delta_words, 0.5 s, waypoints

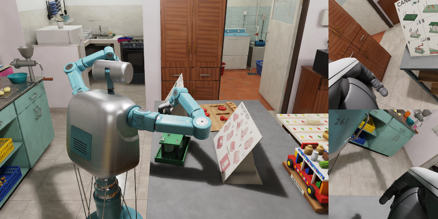R -1 714 1440, 0 100 -1, -76 1 65, 35, tips 16 8 125, 15 72 126, 6 43 74. L -304 571 1873, 0 100 1, -64 0 -77, 15, tips 15 -25 124, 15 -68 125, 6 -44 74. Base. Camera 854, 0 41 91, 100 1 0

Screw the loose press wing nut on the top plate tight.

R right 18 up 20 near 6 ccw 53 close 15t500511499i501486498m500500497 L left 1 tipaway 0t500500500i500501500m500500500 B500500500
